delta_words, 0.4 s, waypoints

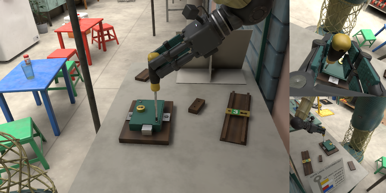R 20 252 572, -84 54 7, 5 -6 100, 32. Camera 1276, -4 52 85, 100 8 0

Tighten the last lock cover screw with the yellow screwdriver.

R near 6 tipnear 1 cw 23 close 12
